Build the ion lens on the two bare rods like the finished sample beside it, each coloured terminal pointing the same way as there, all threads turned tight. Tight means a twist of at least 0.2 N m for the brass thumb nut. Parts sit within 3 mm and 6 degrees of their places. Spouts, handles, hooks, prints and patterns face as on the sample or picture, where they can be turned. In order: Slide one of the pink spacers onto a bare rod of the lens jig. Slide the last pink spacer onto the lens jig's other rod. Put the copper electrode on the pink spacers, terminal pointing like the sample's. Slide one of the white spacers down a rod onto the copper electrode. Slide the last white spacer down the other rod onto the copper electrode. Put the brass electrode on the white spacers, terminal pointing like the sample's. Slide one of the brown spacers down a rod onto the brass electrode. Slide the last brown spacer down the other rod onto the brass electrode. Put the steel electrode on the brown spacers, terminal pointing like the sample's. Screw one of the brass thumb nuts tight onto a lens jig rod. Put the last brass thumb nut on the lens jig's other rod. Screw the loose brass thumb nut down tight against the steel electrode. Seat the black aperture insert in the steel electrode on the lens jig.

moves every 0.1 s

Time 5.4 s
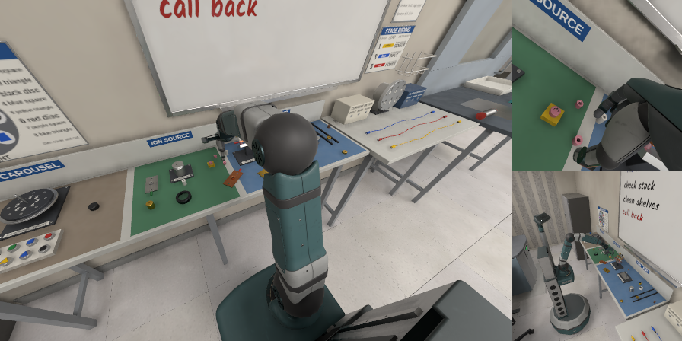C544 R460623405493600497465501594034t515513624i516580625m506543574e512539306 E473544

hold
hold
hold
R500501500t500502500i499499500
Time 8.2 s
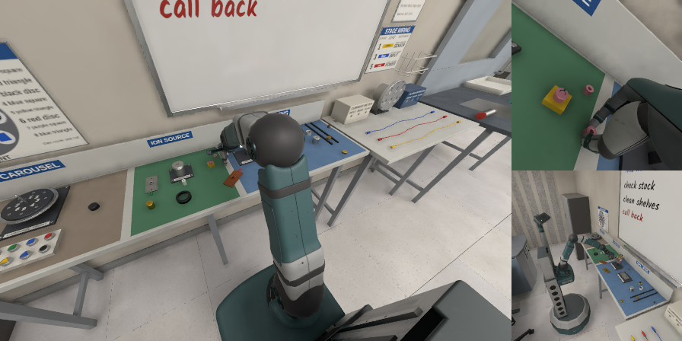C544 R460637408493600498466500594003t515532624i516557625m506544569e510542313 E473544

R502489496m500500497
R510482488500501500500
R520478480500503500500
R534477480500505500500m500500497
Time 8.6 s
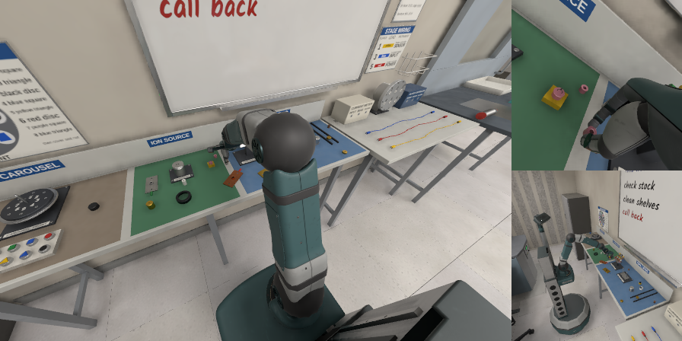C544 R465630403493600498468500595003t515532624i516557626m506544567e513539306 E473544

R546479486500508500500
R553481498500510500500
R554483510499512500500m500501498
R554485519499512499500
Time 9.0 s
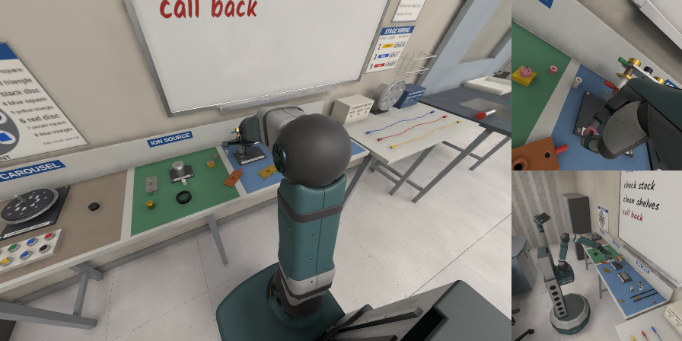C544 R485622402492600499482500598004t515532624i516557626m506544564e521535297 E473544

R554486525500512499500
R553486528500511499500
R552485530500511499500
R551485532500510500500
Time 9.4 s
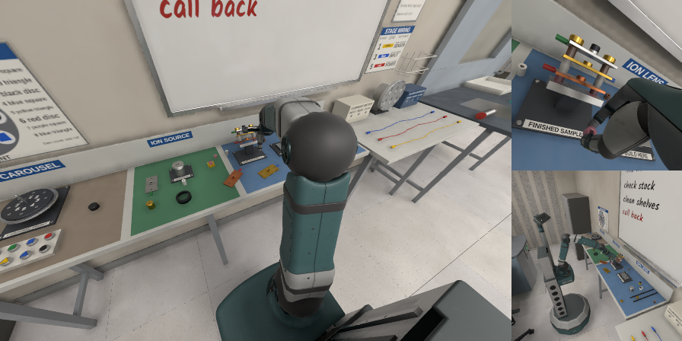C544 R505616413492600500498500600004t515532624i516557626m506545563e524536301 E473544

R550486533500510500500
R548486534500509500500
R547486535501508499500
R547487535501508499500
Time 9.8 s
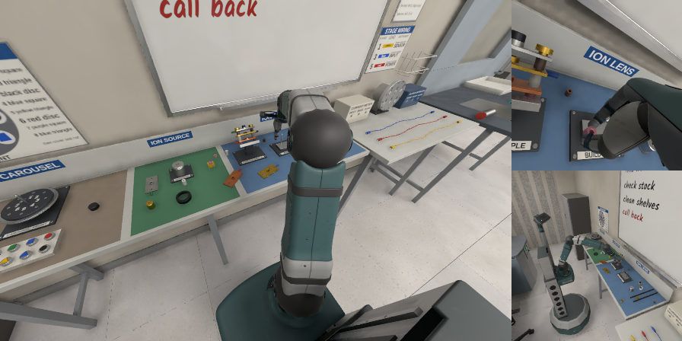C544 R525610428493600500512501599004t515532624i516557626m506545563e527540312 E473544

R546489536501508500500
R544492536500507500500
R540496533500506499500
R531503525501504499500
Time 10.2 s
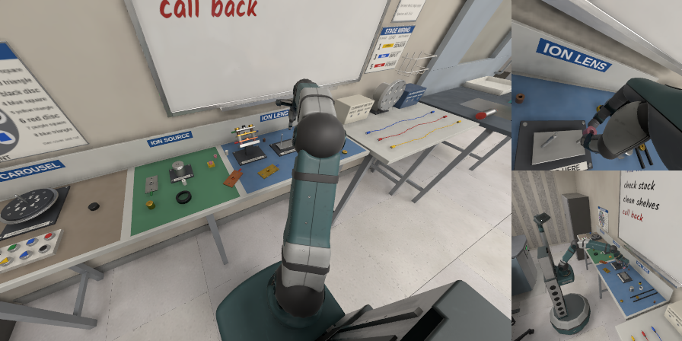C544 R542606444493600500522501598004t515532624i516557626m506545563e533549326 E473544

R520507516
R509506507501501500500
hold
hold
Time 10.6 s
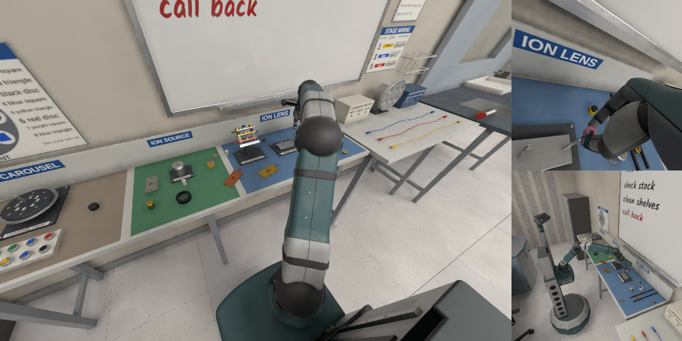C544 R547608448493600501524500597004t515532624i516557626m506545563e535552331 E473544

Rt503510497
hold
R500504500500500500500
R500507501
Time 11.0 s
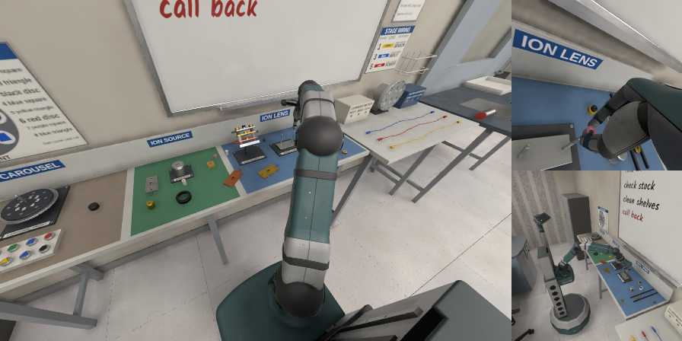C544 R547609448493600502524500597004t516532624i516557626m506545563e535552331 E473544

R500509501
R500509500t500510497
R500510500
R500512500
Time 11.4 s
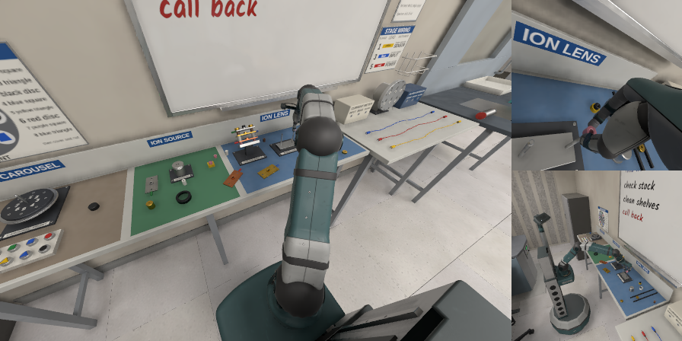C544 R547613448493600502524500597004t516532624i516557626m506545563e535553331 E473544

R500520500
R500527500
R500533500
R500533500
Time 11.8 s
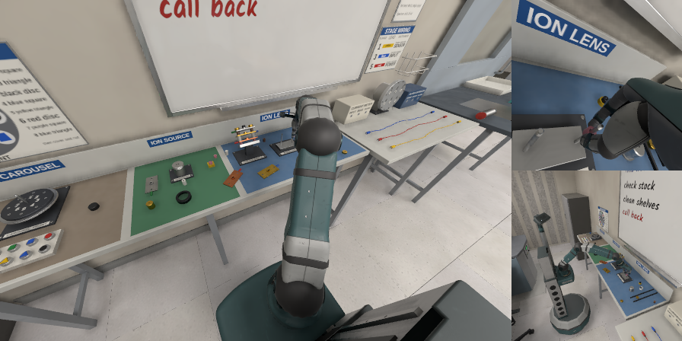C544 R547622448493600502524500597004t516532624i516557626m506545563e535554333 E473544

R500526500
R500517500
R500508500
R500502500
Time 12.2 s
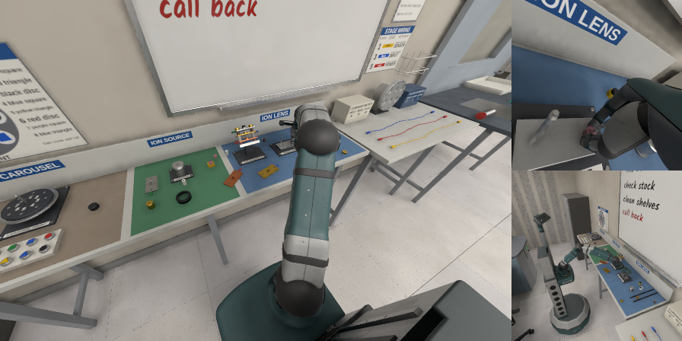C544 R547631448493600502524500597004t516532624i516557625m506545563e535556334 E473544

hold
hold
R500499500t501505499i501495499
R500495500t500499500i500499500
R500486500t500498500i500502500
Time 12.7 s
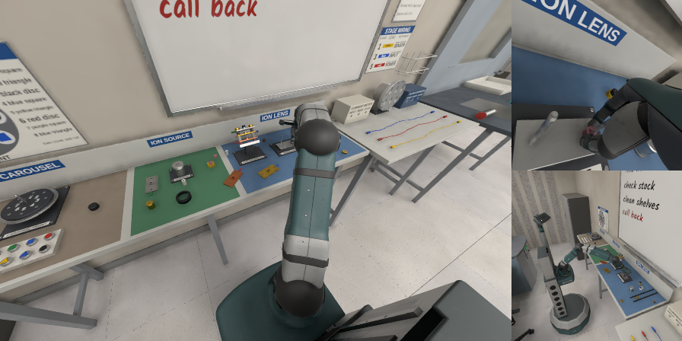C544 R547631448493600502524500597005t516531624i516558626m506545563e535555334 E473544

R500475500t500496500i499504499
R500462500t500490500i499513499m500500502
R498453500t500480500i499523499m500500504
R490451496500498500500t500486500i500518500m500499504
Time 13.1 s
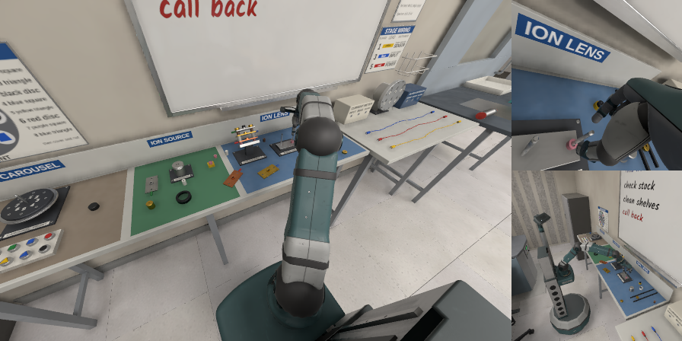C544 R547613448493600502524500597028t515517624i515575625m506545566e535553331 E473544

R479454492500497500500m500498508
R467463487500495500500t500499500m500499507
R457473483500493500500
R451483481499492500500m500501503
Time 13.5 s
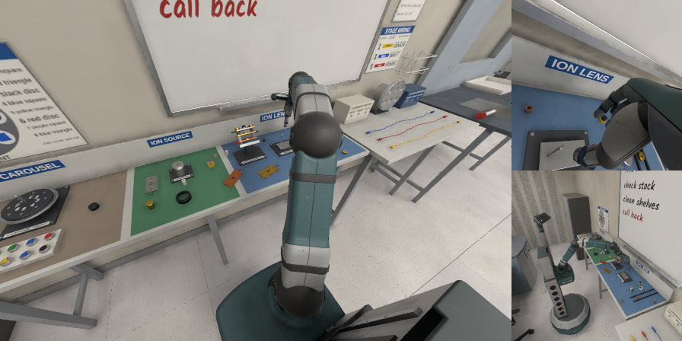C544 R535600443493600502517500599034t515513624i515580625m506543573e530547324 E473544

R449489481499492500500
R448493481500491500500m500500501
R447495481500491500500
R446497481500491500500
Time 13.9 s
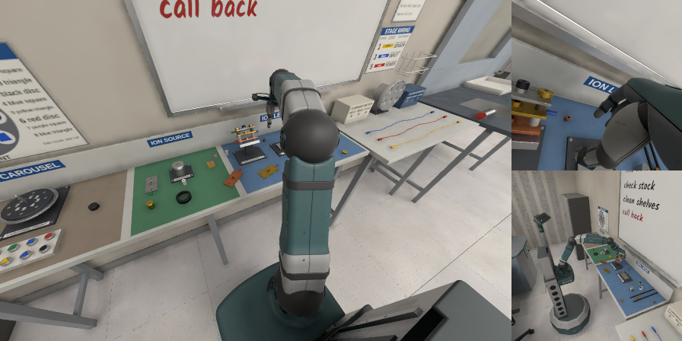C544 R511596433493600500502500600034t515513624i515580625m506544574e525542316 E473544

R446498482499490500500
R445498483500490500500
R445497484500490501500
R444498484500490501500
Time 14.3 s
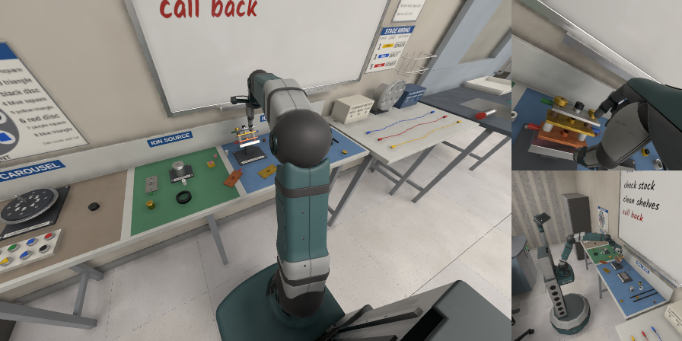C544 R491595426493600500489500599034t515513624i515580625m506544574e520540311 E473544

R444499485500490500500
R444501486500490500500
R444505487499490500500
R446512490499491500500
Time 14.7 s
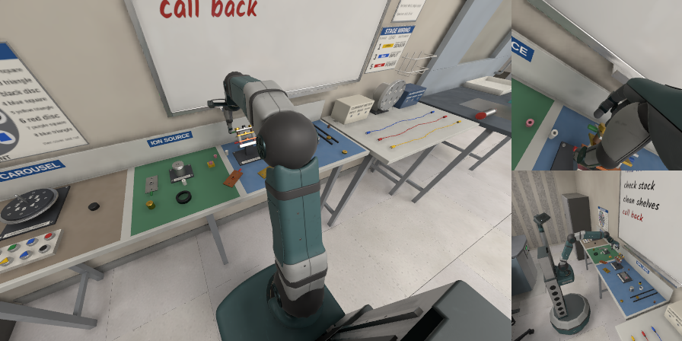C544 R469596420493600498474500597034t515513624i515580625m506544574e514541311 E473544

R448520494500491500500
R455530500501493501500
R463539504500495501500
R475545506
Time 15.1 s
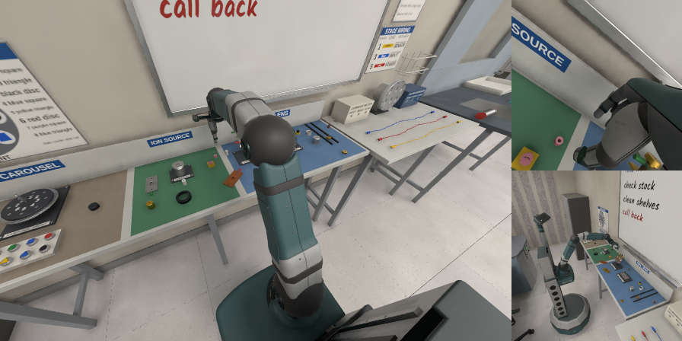C544 R450608419493600497464500593034t515513624i515580625m506544574e507545316 E473544

R486545507500499500500
R494537504
R498526501
R500512500501500500500
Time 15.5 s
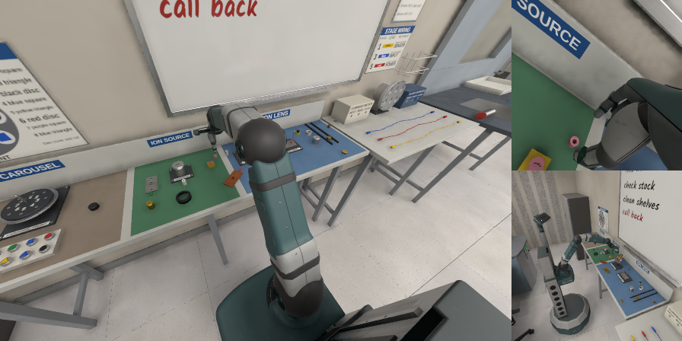C544 R446624421493600497463500593034t515513624i515580625m506544574e504549321 E473544

R500504500
hold
hold
R500505500500500500500t500505500i500495500
R500511500
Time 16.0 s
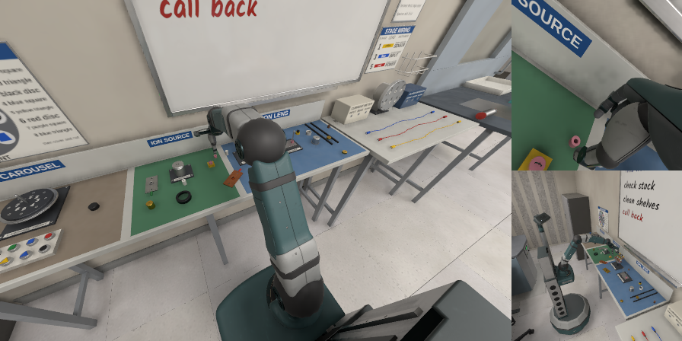C544 R446625421493600497463500593032t515514624i515579625m506544574e503549321 E473544

R500517500t500505500i500495500
R500519499t500504500i500496500
R500519499t500504500i500496500
R500517500t500504500i500496500
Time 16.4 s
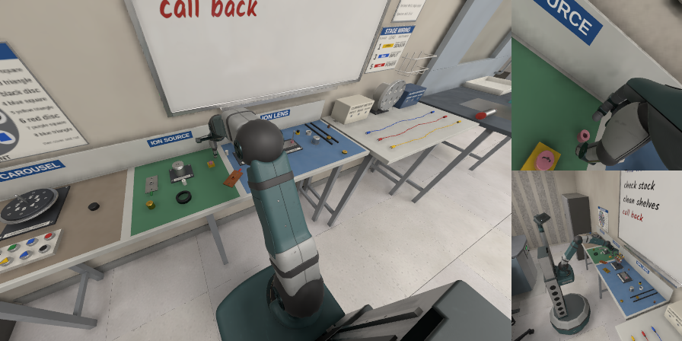C544 R446633421493600497463500593024t515520624i515573625m506544574e502550323 E473544

R500512500t500504500i500496500
R500507500t500504500i500496500
Rt500504500i500496500
Rt500504500i500496500
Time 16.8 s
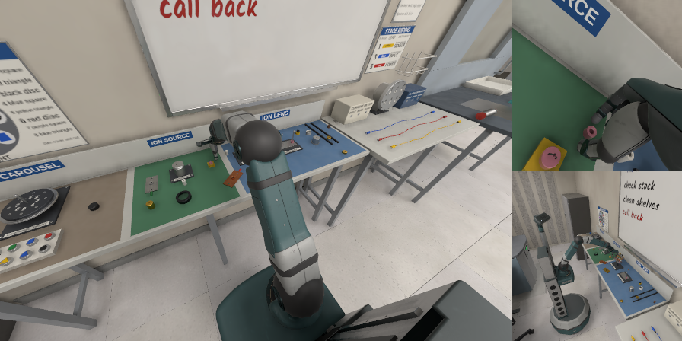C544 R446637421493600497463500593018t516524624i515569625m506544574e502551324 E473544

Rt500504500i500496500
Rt500504500i500496500
Rt500504500i500496500
Rt500504500i500496500
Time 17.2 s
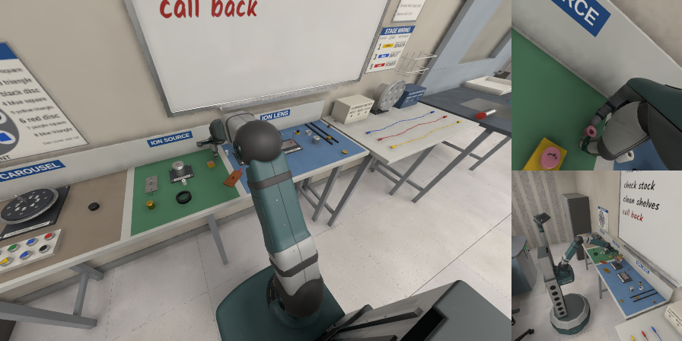C544 R446637421493600497463500593010t516529624i516564625m506544574e502551324 E473544

Rt499504500i500496500
Rt499504500i500495500
Rt499505500i500495500
Rt500501500i500499500
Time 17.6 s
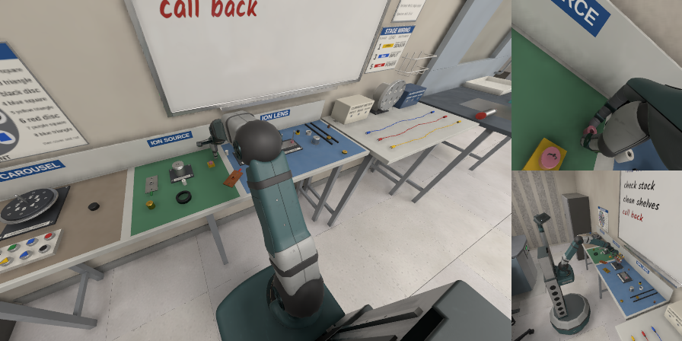C544 R446637421493600497463500593004t515533625i516560626m506544574e502551324 E473544

Rt501505498i501496498m500500499
Rt501508497i501492497m500500497
Rt501511496i501490496
Rt501510497m500500497
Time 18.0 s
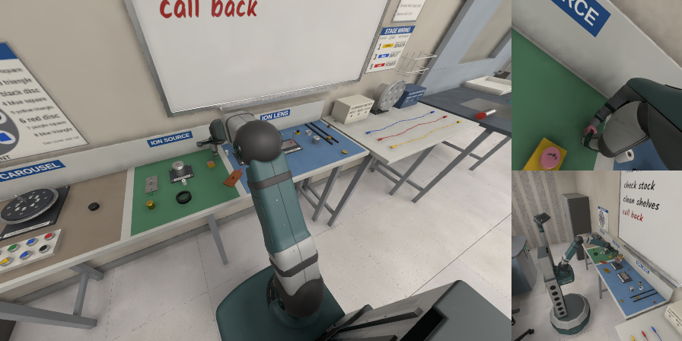C544 R446637421493600497463500593003t515534624i516559625m507544572e502551324 E473544

R500499500i502490497m500500497
R500495500m500500497
R501487499m500500497
R502475497
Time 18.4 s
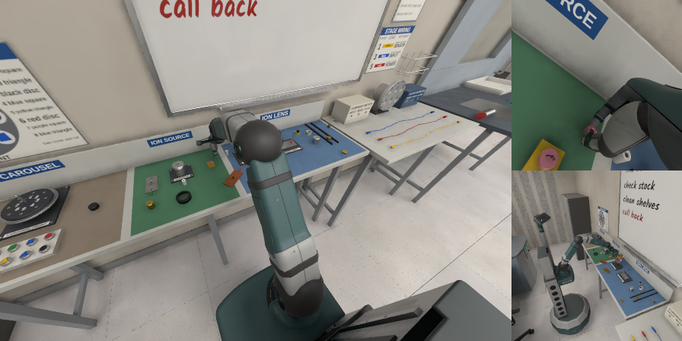C544 R446635420493600497463500593003t515534624i516559625m507544569e502551323 E473544

R505464493m500500497
R512458486500501500500
R520457479500502500500m500500497
R532463478499504500500
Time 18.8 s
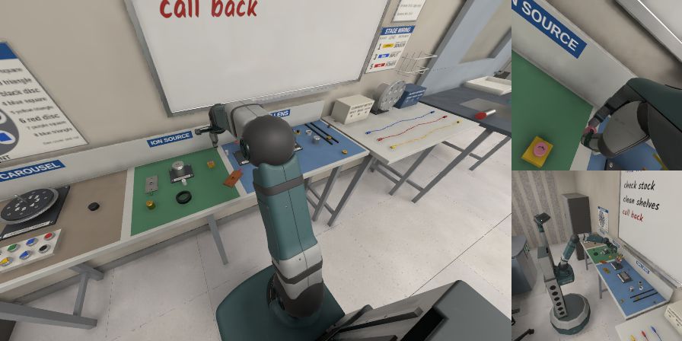C544 R451618415493600498464499593003t515534624i516559625m507544566e508544314 E473544

R543472481499506500500m500501497
R551482490499508499500
R555488499500509499500
R557494508500510500500
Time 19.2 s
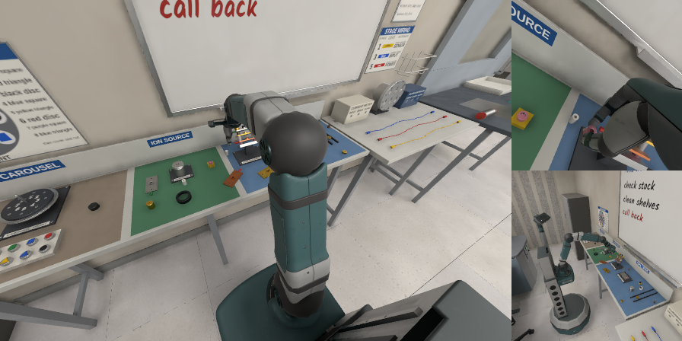C544 R468609411492600498473500596003t515534624i516559625m507545563e516537304 E473544

R557496513500511500500
R557498518499511500500
R556498521499511499500
R556499524500511500500
